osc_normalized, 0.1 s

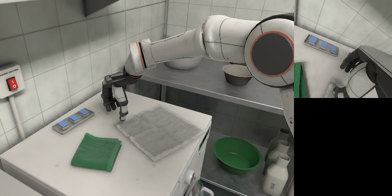R 730 324 63, 0 0 -100, 89 46 0, 64, tips 21 24 177, 30 109 178, 5 109 178, -18 109 173, -39 112 155. Camera -22 363 546, 85 -18 -49, -19 -98 2

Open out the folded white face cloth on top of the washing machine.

[0.038, -0.079, 0.012, 0.001, 0.003, -0.107, 0.06, 0.000, 0.000, 0.000, 0.000, 0.000, 0.000, 0.000, 0.000, 0.000, 0.000, 0.000, 0.000, 0.000, 0.000, 0.000]
